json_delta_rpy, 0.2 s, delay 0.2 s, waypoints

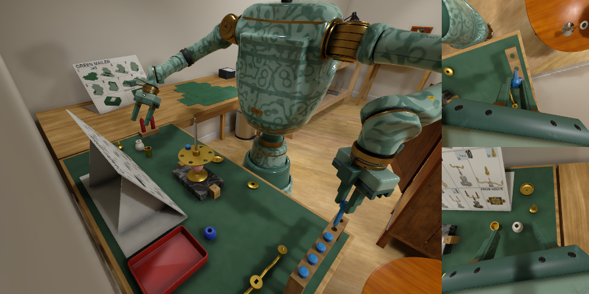R 503 -349 134, 57 15 -81, 25 -97 0, 68. L 384 445 181, 0 -1 -100, 50 87 -1, 20. Base. Camera 830 487 546, -59 -60 -54, -73 69 3

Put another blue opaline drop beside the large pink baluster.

{"right": {"position": {"x": 0.3, "y": -0.5, "z": -0.1}}, "left": {"position": {"x": 22.9, "y": -63.0, "z": 20.0}, "rotation": {"roll": -2.9, "pitch": -4.6, "yaw": 2.2}, "grip": 0.00}, "base": {"forward": 0.3, "left": 0.0, "turn_left": 0.0}}
